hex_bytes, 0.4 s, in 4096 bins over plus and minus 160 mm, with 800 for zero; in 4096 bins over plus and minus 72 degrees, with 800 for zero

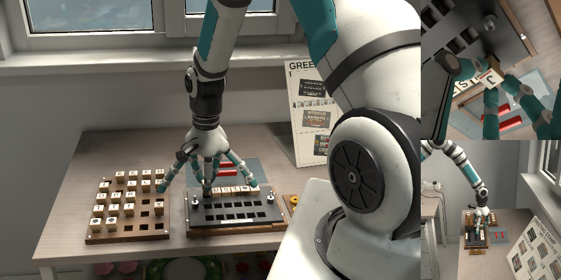R -12 547 796, 0 100 0, -9 0 100, 23, tips 0 -19 147, 106 -35 135, 12 15 147, -12 17 147, -105 -34 135. Base. Camera 1350, 0 48 88, 100 1 0

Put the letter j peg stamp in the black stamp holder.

7FF80E8408047FF890F308008008008008008007F37FE801800800800800800800800800800
